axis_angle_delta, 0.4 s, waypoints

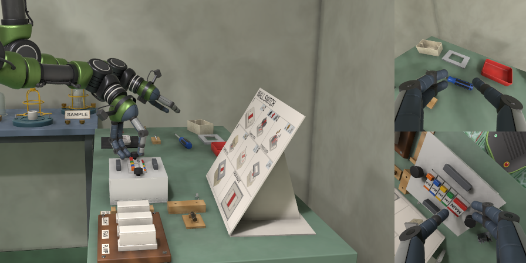R 450 144 99, 26 -11 -96, -88 38 -28, 41, tips 0 -30 145, 12 29 147, -12 29 147. L 449 582 143, 58 58 -57, 71 -71 0, 44, tips 0 31 145, 12 -31 146, -12 -30 146. Base. Camera 887 -1170 468, -19 96 -22, 98 20 2

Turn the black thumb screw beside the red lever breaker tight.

right position: 2.9 5.1 0.1; rotation: 0.41 0.88 0.24 0.4; gripper: 4.1; thumb: 0.0 0.0 0.0; index: 0.0 0.0 -0.1; middle: 0.0 -0.2 0.0
left position: 0.0 0.1 -0.1; rotation: -0.25 -0.51 0.82 0.7; index: 0.0 -0.1 0.0; middle: 0.0 0.0 0.0
base: 0.0 0.0 0.0
